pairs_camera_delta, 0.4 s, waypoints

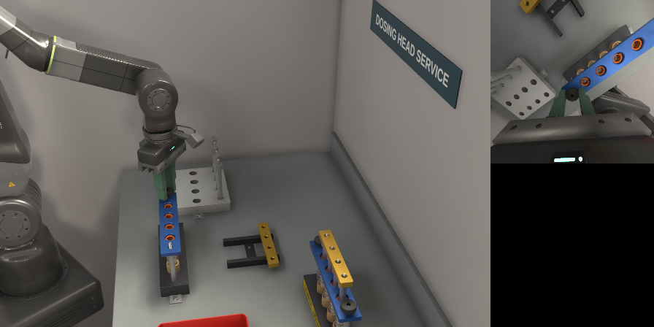R -167 56 1244, 2 86 52, -43 47 -77, 25. Camera 809, -2 -86 -51

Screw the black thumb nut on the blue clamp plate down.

position x=+0 y=+0 z=+0 rotation rx=+1.1 ry=+47.4 rz=+28.4 grip=-24
